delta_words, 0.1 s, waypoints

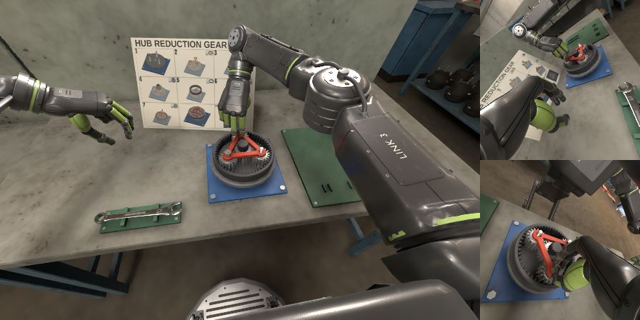R 1 381 435, 0 100 -1, -22 -1 -98, 14, tips 15 29 124, 24 58 126, 6 57 125, -10 40 66, -21 39 60. L -290 318 338, 16 98 8, -86 18 -48, 26, tips 15 -27 124, 23 -67 126, 6 -67 125, -10 -40 66, -21 -39 59. Base. Head -9 50. Camera 489, 0 77 64, 100 0 0

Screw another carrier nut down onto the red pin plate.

R right 1 cw 1 close 14t500506499i499497499m500498499r500500500l500500499 L right 0 tipaway 0 close 1t500500500i500500500m500499500r500500499l500500500 B500500501 E502499
